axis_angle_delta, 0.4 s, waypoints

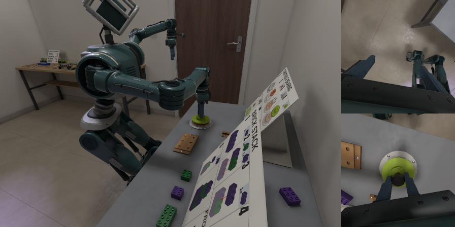R 460 -62 66, -1 0 -100, -11 99 0, 30. L 299 424 275, 0 0 -100, 0 -100 0, 110. Base. Camera 384 -884 490, -9 89 -46, 100 7 -6

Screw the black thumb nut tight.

right position: 0.2 0.1 0.0; rotation: -0.01 -0.01 -1.00 50.1; gripper: 0.0
left position: 0.0 0.0 0.0
base: 0.0 0.0 0.0
